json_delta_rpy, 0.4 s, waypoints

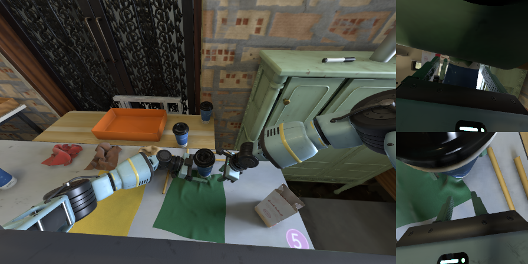R 466 -88 42, 8 36 -93, 98 -22 0, 41. L 488 -11 35, -1 -93 -37, 100 -1 0, 100. Base. Head 3 45. Camera 162 5 628, 71 4 -71, 5 -100 0

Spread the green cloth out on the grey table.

{"right": {"position": {"x": 10.1, "y": 7.8, "z": -14.6}, "rotation": {"roll": 0.1, "pitch": -0.4, "yaw": -0.2}, "grip": 0.33}, "left": {"position": {"x": 1.0, "y": -0.2, "z": 1.6}, "rotation": {"roll": 0.0, "pitch": -0.1, "yaw": 0.0}}, "base": {"forward": -0.1, "left": -0.1, "turn_left": 0.0}}
